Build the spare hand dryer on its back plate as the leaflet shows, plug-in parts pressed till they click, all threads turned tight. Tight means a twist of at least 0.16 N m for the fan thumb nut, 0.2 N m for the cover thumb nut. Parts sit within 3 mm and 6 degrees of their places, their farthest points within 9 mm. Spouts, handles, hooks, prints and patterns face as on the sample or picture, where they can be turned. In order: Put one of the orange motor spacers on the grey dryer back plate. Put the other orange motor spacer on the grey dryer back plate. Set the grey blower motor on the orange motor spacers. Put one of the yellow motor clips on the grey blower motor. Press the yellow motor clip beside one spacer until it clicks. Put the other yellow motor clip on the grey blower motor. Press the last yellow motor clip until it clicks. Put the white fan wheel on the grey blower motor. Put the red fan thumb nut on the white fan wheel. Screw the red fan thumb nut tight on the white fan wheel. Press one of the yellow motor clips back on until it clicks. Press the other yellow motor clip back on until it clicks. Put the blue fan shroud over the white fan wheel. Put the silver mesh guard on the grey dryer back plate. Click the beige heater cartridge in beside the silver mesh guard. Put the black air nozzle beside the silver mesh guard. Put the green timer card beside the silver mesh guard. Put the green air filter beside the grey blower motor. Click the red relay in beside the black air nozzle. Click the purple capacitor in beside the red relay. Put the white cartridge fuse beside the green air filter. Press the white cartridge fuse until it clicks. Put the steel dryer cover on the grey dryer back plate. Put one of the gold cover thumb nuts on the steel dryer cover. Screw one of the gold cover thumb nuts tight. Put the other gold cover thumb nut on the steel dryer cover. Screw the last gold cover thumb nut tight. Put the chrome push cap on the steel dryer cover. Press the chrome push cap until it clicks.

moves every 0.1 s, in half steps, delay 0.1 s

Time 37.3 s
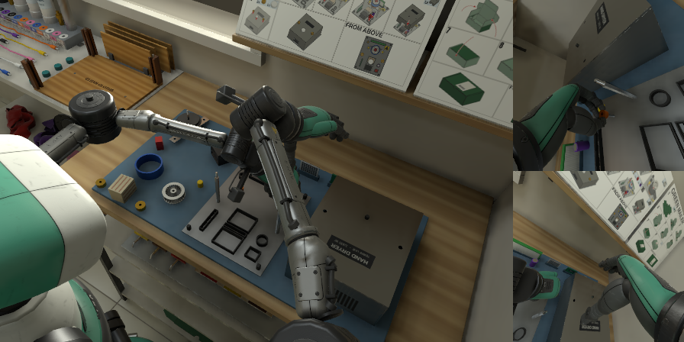C549 R534633375523597506568479570096t515488623i521606624m504606625r487607622l472604602e522607272 L525692392504597525402499520007t515464624i525439626m506445625r490457556l478458551e419646410

Lt503493498
Lm500500499
hold
hold
L497500497
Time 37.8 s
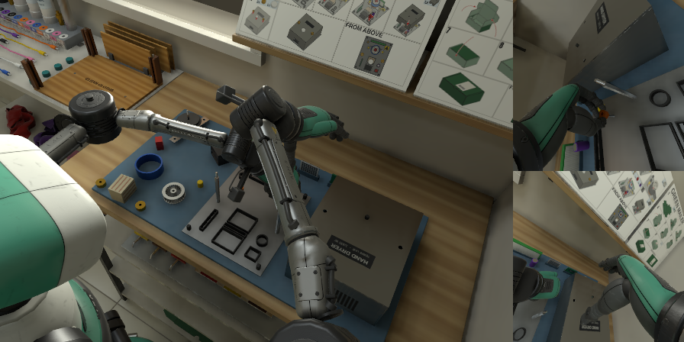C549 R534633375523597506568479570096t515488623i521606624m504606625r487607622l472604602e522607272 L525692392504597525402499520007t515464624i525439627m506445624r490458557l478458552e419646410

L494500497
L497502500
L500504503
L503506503
L503506503
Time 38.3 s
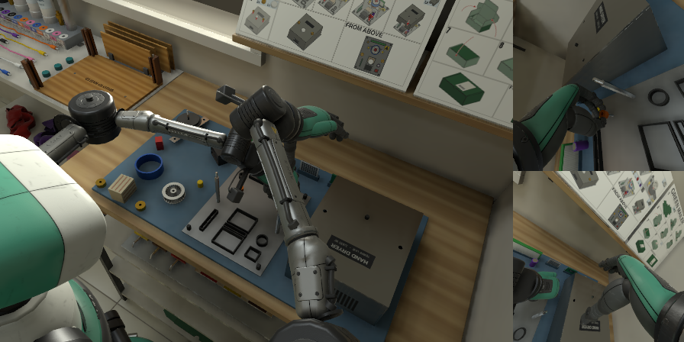C549 R534633375523597506568479570096t515488623i521606624m504606625r487607622l472604602e522607272 L525693392504597525402499520007t515464624i525439627m506444624r490458557l478458552e419646410

L501504501
L499504499
hold
hold
hold
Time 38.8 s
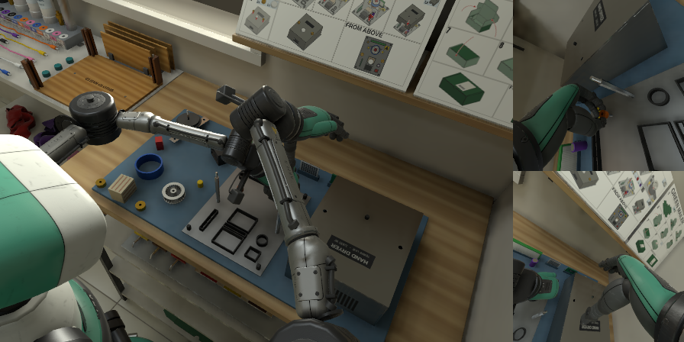C549 R534633375523597506568479570096t515488623i521606624m504606625r487607622l472604602e522607272 L525694392504597525402499520007t515464624i525439627m506445624r490458557l478458552e419647410

L500508500
L500516500
L499524499
L499524499
L499520499t504492498i498509497m500500501
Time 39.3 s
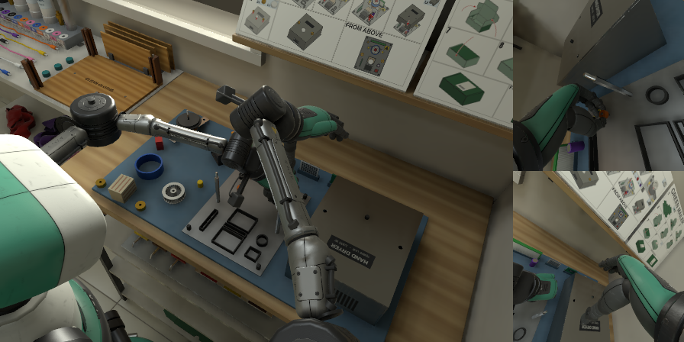C549 R534633375523597506568479570096t515488623i521606624m504606625r487607622l472604602e522607272 L525698392504597525402499520007t515464624i525439627m506444624r490458557l478458552e419648410

L499512499t504491498
L499506499t504490497i498510497m500501500
Lr500499499
hold
Ll500500499
Lt503492498i498508498
L499500499t501497499i499502499l501500500
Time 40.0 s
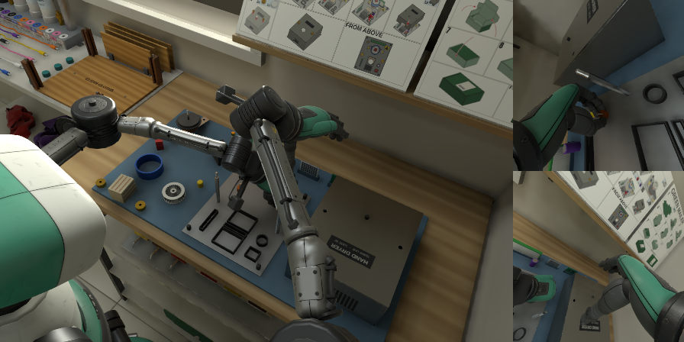C549 R534633375523597506568479570096t515488623i521606624m504606625r487607622l472604602e522607272 L525699392505597525402500520007t515464624i525439626m506445625r490457556l478458551e419649409

Lt500501500i500499500m500499500l500500501
Lt500501500i500498500m500498500
Lt500502500i500498500m500497500
Lt501502500i500497500m500497500
Lt501506500i500494500m500492500r500501502l501500501
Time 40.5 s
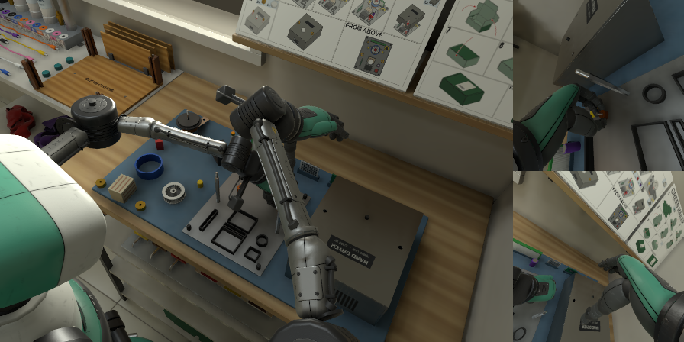C549 R534633374523597506568479570096t515488623i521606624m504606625r487607622l472604602e522607272 L525699392504597525402499520012t515467624i524437626m506442625r490457556l478458552e419649409

Lt500507500i500493499m500489500r500502503l500500503
Lt500505500i499493499r500502507l501502505
L500498500m500496501r500501504l500501503
Li500501500l501502504
Lr500500502l501501503
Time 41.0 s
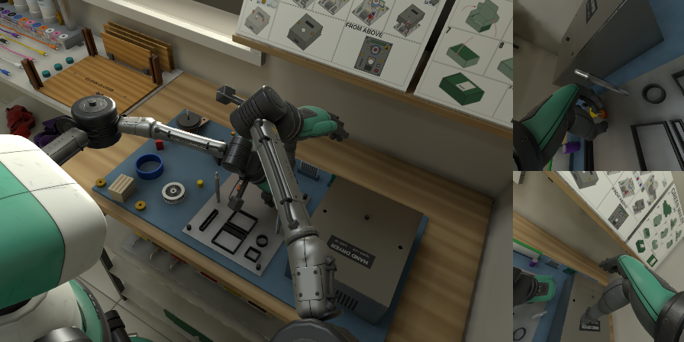C549 R534633374523597506568479570096t515488623i521606624m504606625r487607622l472604602e522607272 L525699392504597525402499520026t515473624i523430625m506432625r490459562l478460556e419649409

Li500503500m500501500
hold
Lr500500502l500500501
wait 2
L500486500r500501501
L497472503t500503500i500497500m500497500
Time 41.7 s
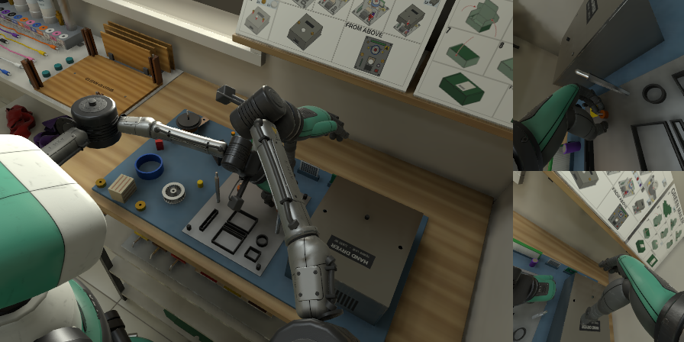C549 R534633375523597506568479570096t515488623i521606624m504606625r487607622l472604602e522607272 L525699392504597525402499520025t515473624i524433625m506433626r490459565l479461560e419649409

L483456519499498501500t500509500i500492500m500491500
L465452539496494501500t500514500i500486500m500486500
L446456562494490500500t500517500i500483500m500483500
L432466576493490501500t500518500i500482500m500483500e426484521
L427472583491490503500t500519500i500482500m500482500e420486518
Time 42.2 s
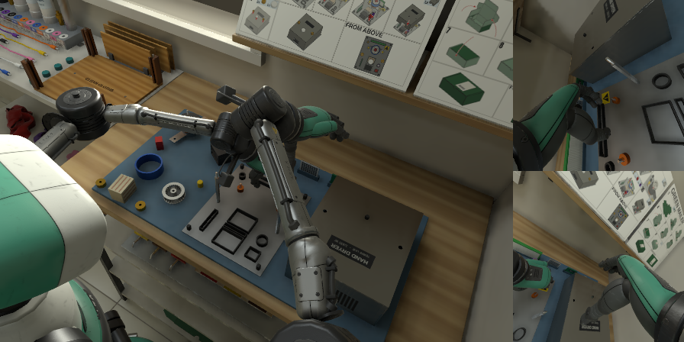C549 R534633374523597506568479570096t515488623i521606624m504606625r487607622l472604602e522607272 L515688404503598522401500514062t515491625i524414625m506414626r490460566l479461560e407645413

L427474583490488501500e423490512
L427478583492488500500e425496508
L427480583493488501500e428496502
L426484584491488503500e436496500
L426488584490488501500e439496497
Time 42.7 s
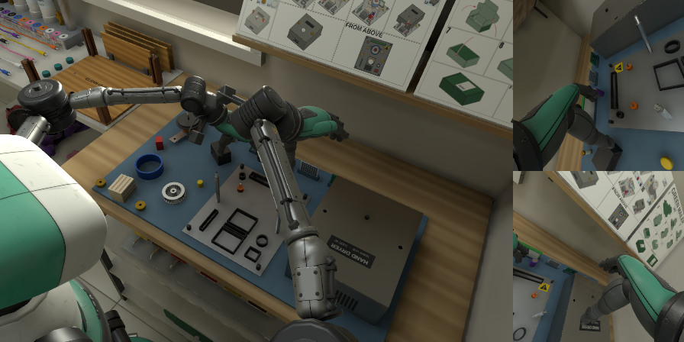C549 R534633375523597506568479570096t515488623i521606624m504606625r487607622l472604602e522607272 L495682425500599514400500504088t515505625i524402625m506402626r490460566l479461560e388643415

L426494584492488500500
L427496586492488500500
L426502587492488500500
L424504586492490500500
L426506584492490500500
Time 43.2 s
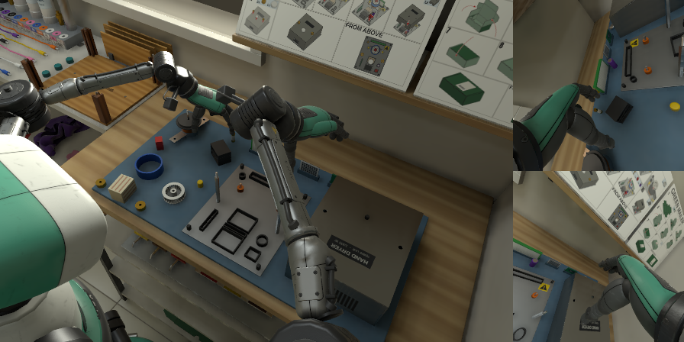C549 R534633374523597506568479570096t515488623i521606624m504606625r487607622l472604602e522607272 L476682447500600506400500493088t515505625i524402625m506402626r490460566l479461560e375644413

L427508583492488500500
L434510576493488501500
L446510562494492500500e487494495
L468518536497496500500e492494497
L487522515e496502498
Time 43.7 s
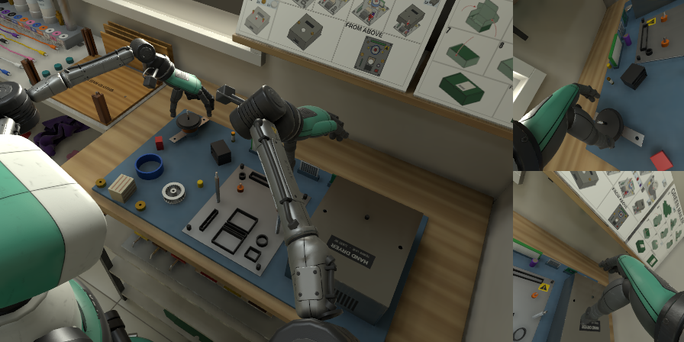C549 R534633375523597506568479570096t515488623i521606624m504606625r487607622l472604602e522607272 L461685464500600500401500485088t515505625i524402625m506402626r490460566l479461560e371644412

L499518501
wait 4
L500500500
hold
hold
hold
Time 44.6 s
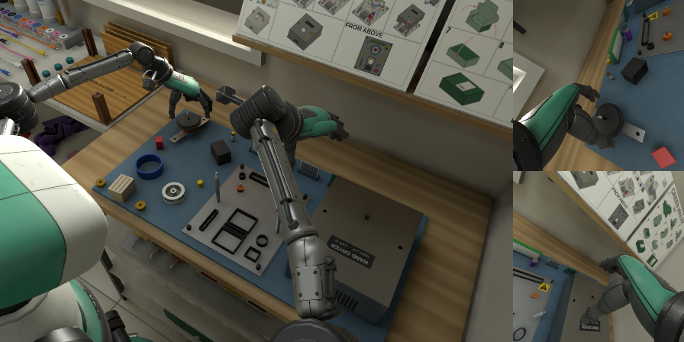C549 R534633375523597506568479570096t515488623i521606624m504606625r487607622l472604602e522607272 L460688465500600500401500485088t515505625i524402625m506402626r490460566l479461560e371644412

L496506498500498500500
L492512497
L492520497
L494524497499500499500
L497526500
L500526500
